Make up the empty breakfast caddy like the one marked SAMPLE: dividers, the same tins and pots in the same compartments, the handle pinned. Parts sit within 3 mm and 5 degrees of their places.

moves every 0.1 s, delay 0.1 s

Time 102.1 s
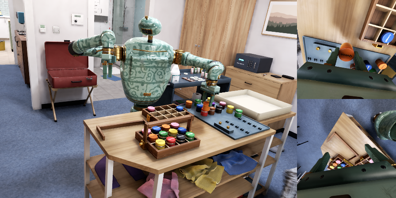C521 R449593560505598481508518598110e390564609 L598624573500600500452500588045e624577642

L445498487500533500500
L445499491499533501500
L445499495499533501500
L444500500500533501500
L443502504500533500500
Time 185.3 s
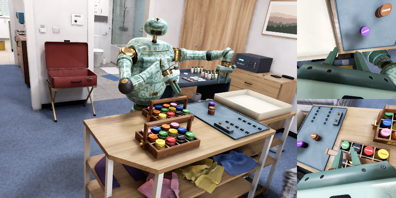C521 R560616592557575467449501414024e476606572 L648610663501600500402501479053e636571733

R545511506
R553512504
R558514500500500499526
R558515492
R556515484
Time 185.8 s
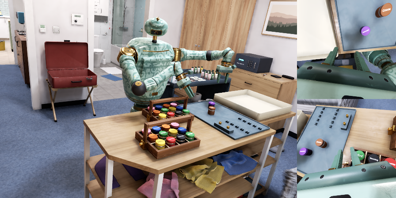C521 R585623595557575467448501414036e496610579 L648610664501600500402501479053e636571733

R553514474499499499500
R549514467
R544515460
R537515457
R530516460
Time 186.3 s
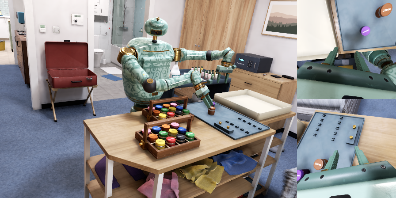C521 R613632581557575466449500414050e512605587 L649610664501600500402501479053e636571733

R523518468
R513518481
R506514491
R501508497
hold
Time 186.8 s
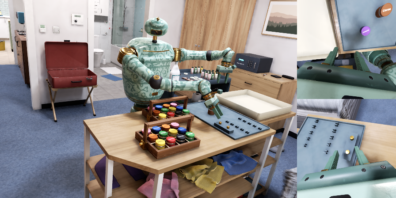C521 R624641568557575466449500414050e521601593 L649610664501600500402501479053e636571733

hold
hold
hold
R504508498
R507517497499500499478
R506519498
